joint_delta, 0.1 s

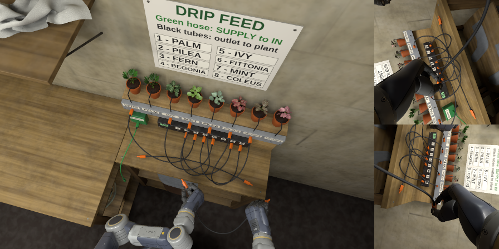R joints 40 24 -17 127 31 -84 -71, 496 -307 986, 68 -46 -57, 62 78 11, 1, tips 16 36 124, 16 59 125, 7 45 63, -10 43 56, -22 42 51. L joints -7 43 -55 104 -16 -99 -17, 496 -12 926, 60 57 -57, -62 77 12, 0, tips 17 -36 125, 16 -59 126, 6 -45 62, -10 -43 56, -22 -42 51. Torso joints 497. Base. Camera 345 -47 1985, 36 9 -93, 25 -97 1

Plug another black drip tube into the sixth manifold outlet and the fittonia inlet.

R527590527443623434454499t502515495i502485494m500500500r500499501l501499501 L453556529449584520449499t502482494i503518493m500500500r500501500l500500500 B500500500
